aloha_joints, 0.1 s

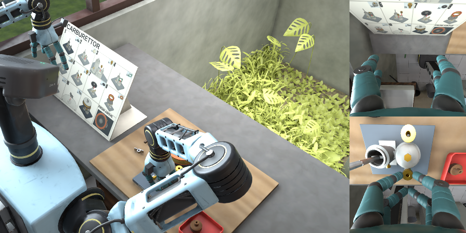R joints 129 32 -129 125 110 -60 166, 364 -106 102, 0 0 -100, 1 -100 0, 16, tips 18 -16 130, 19 17 131, -19 7 127, -19 -6 128. L joints 11 106 9 106 -69 104 -72, 371 433 274, 0 0 -100, 0 -100 0, 112, tips 19 66 131, 19 -66 131, -19 -66 131, -19 66 131. Torso joints 640. Base. Camera -143 -593 1054, 55 48 -69, 69 -73 4
[0.189, 1.853, 0.151, 1.849, -1.198, 1.814, -1.251, 1.00, 0.019, 0.066, 0.131, 0.019, -0.066, 0.131, -0.019, -0.066, 0.131, -0.019, 0.066, 0.131, 2.243, 0.555, -2.253, 2.184, 1.912, -1.048, 2.902, 0.15, 0.018, -0.016, 0.130, 0.019, 0.017, 0.131, -0.019, 0.007, 0.127, -0.019, -0.006, 0.128, 0.640, 0.000, 0.000, 0.000]

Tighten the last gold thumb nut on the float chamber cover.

[0.188, 1.855, 0.154, 1.850, -1.196, 1.814, -1.250, 1.00, 0.019, 0.066, 0.131, 0.019, -0.066, 0.131, -0.019, -0.066, 0.131, -0.019, 0.066, 0.131, 2.237, 0.573, -2.245, 2.189, 1.903, -1.063, 2.796, 0.18, 0.018, -0.019, 0.130, 0.019, 0.020, 0.131, -0.019, 0.010, 0.127, -0.019, -0.009, 0.128, 0.640, 0.000, 0.000, 0.000]
